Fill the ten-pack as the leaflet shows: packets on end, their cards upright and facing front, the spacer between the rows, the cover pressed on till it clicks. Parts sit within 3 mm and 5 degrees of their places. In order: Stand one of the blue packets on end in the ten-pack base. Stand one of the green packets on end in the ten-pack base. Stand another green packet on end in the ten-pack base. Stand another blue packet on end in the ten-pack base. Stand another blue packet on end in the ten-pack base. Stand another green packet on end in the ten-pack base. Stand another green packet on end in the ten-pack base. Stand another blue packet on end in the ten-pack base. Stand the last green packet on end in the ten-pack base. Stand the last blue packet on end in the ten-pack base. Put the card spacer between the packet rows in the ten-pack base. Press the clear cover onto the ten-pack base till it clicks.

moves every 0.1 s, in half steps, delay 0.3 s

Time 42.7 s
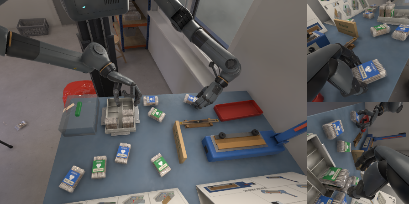C552 R482629350511575435599497514056t516510624i527583625m506583625r487540567e378552349 L569652378463591517540499592043t517484624i526424625m506424624r487460563e542584452

R484492477521526485500 L474440492489506493500r500499497
R483492475520528483500 L455440492483510487500
R482492478522526482500 L434442491478514483500
R483492475522526482500 L421444490474516481500t502484497r500499499
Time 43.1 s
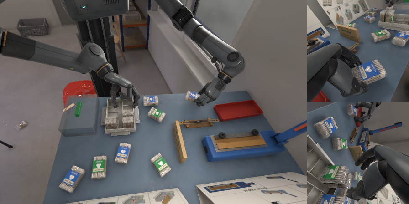C552 R480627347510581443599488499060t516509624i527584625m506585625r487540567e373551350 L568642376465593515541501591043t517484624i526425625m506425624r487460560e543586460

R483492475520526483500 L417446487472518482500
R484492477520526483500 L417452487472518482500
R483494475523528484500 L417456487472518482500
R483494475523526484500 L419462486472516482500
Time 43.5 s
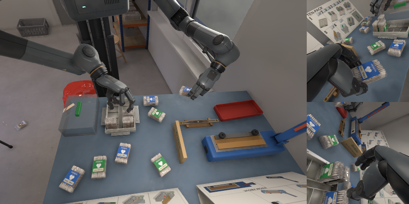C552 R476626342510588454595478479060t516509624i527584625m506585625r487540567e368552352 L556631374478597503550509586043t517484624i526425625m506425624r487459557e542592470

R483492475520526483500 L419468486471516480500
R482494478520526483500e482494509 L418474489473518479500
R481494477520526483500e484490508 L418478489474518481500
R481494477521526485500 L420480488472516482500
